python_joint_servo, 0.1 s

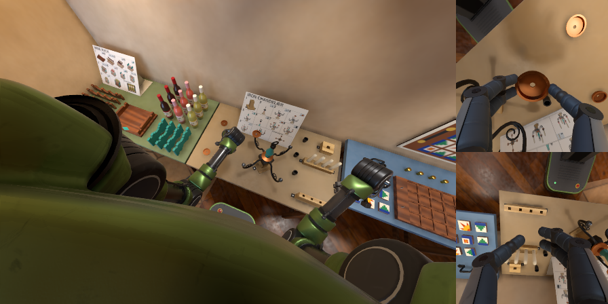R joints 21 -3 126 -32 -99 -135, 402 -399 1141, -1 3 -100, -21 98 3, 22, tips 0 -20 146, 12 19 146, -12 19 146. L joints -13 -1 95 -35 -77 -114, 489 184 970, -2 -2 -100, 64 77 -3, 47, tips 0 34 145, 12 -30 147, -12 -30 146. Torso joints 844. Base. Camera 89 23 1828, 39 16 -91, 38 -92 0
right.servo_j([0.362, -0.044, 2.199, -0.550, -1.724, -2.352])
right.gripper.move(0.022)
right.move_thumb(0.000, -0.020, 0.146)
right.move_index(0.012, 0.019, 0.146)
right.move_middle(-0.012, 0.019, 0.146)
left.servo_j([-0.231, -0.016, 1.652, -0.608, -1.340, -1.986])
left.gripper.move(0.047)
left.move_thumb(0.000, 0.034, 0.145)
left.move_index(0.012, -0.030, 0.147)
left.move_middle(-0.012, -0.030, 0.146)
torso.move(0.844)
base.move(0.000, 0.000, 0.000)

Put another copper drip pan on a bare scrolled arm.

right.move_thumb(0.000, -0.021, 0.145)
left.servo_j([-0.407, -0.023, 1.754, -0.634, -1.522, -1.898])
left.gripper.move(0.032)
left.move_thumb(0.000, 0.021, 0.142)
left.move_index(0.012, -0.019, 0.145)
left.move_middle(-0.012, -0.020, 0.144)
